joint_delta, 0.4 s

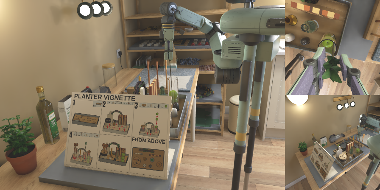R joints 64 112 -50 116 -52 112 -146, 548 9 330, 3 0 -100, 55 -84 2, 25. Torso joints 616. Base. Camera -116 1152 625, 56 -74 -37, -81 -58 -7

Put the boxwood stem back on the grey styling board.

R502489492517490491504489 B500500500
